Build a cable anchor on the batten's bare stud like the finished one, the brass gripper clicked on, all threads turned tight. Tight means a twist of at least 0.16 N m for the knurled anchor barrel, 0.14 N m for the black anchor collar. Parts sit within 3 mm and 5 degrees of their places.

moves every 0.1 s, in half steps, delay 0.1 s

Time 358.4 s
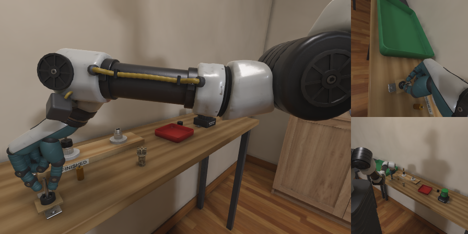C517 R435557317500600500401500484000t515536625i516557626m506543574r490541566l478539560e536503304

hold
Rt501505498i501494498m500500499r500500499l501500499
Rm500500497r500500497l501500498
Ri501495498
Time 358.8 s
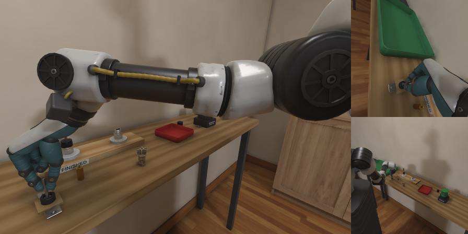C517 R435557317500600500401500484000t515537625i516555626m506543574r490541566l479539559e536503304

Rm500500497r500500497l500500498
hold
hold
R502498500
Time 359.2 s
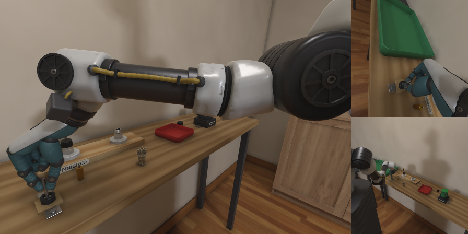C517 R435557317500600500401500484000t515538625i517555626m506544570r491540563l479540557e536503304

hold
hold
R502496498500498500500
hold
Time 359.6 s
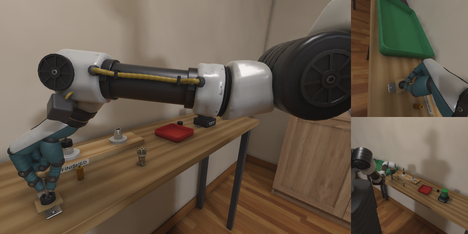C517 R436557317500600500401500484000t515538625i517555626m506544570r491540563l479540557e536503304

hold
hold
R500490496m500500499r499501499l500500499
R500480496
R500466498
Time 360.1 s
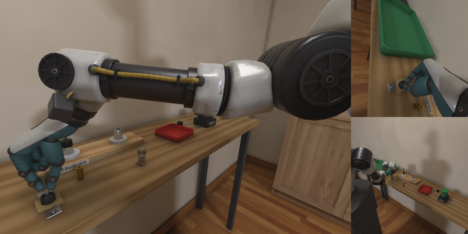C517 R435557317500600500401500483000t515538625i517555626m506544570r490541562l479540556e536502304

R504458502
R507450515500506502500
R510450533498512502500
R516456557494518502500
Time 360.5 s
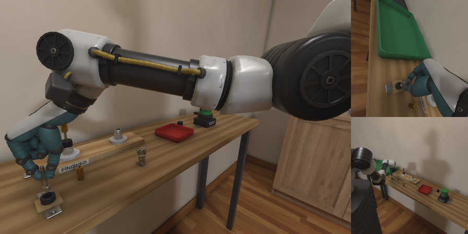C517 R436549319499600500401499486000t515538625i517555626m506544569r490541562l478540556e537503306

R521466576492522501500
R526474594490528501500
R527480604490532503500
R528484612488538503500
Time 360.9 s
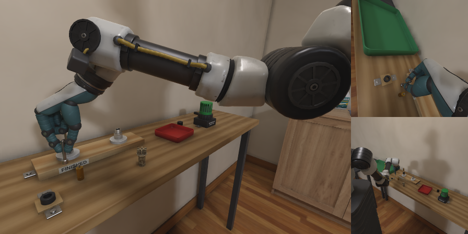C517 R440543334498600494400498502000t515538625i517555626m506544569r490541562l478540556e542504317

R528484614488540503500
R528486612488540503500
R528486612488538505500
R529488608490536505500
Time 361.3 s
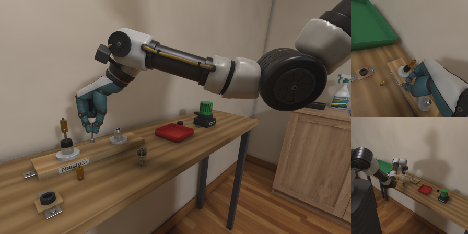C517 R445541357493599487404497528000t515538625i517555626m506544569r490541562l478540556e547503332

R529490602492532503500
R524496588492526501500
R519498573494520502500
R515506551496514502500
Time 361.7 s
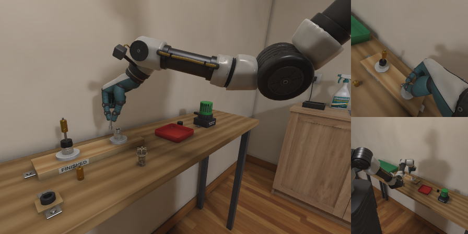C517 R450540378487597482413498549000t515538625i517555626m506544569r490541562l478540556e551499342

R510510531500510502500
R507508513
R504502502
R502498498500500500500
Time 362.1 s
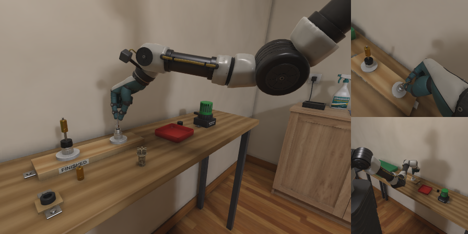C517 R451542382486597482415497552000t515538625i517555626m506544569r490541562l478540556e552499344

hold
hold
hold
hold
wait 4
